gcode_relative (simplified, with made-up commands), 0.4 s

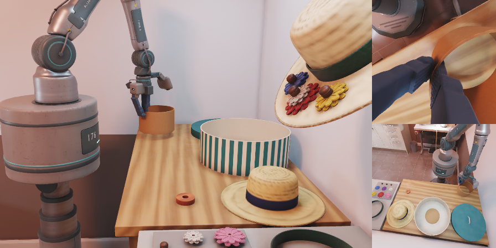R 276 286 103, 0 0 -100, 51 86 0, 3. Base. Camera 734 -1193 467, -17 95 -25, 98 18 1

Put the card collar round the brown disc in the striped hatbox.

G91 G1 X24.3 Y-14.9 Z86.9 A0.0 B0.0 C0.0 S0.1
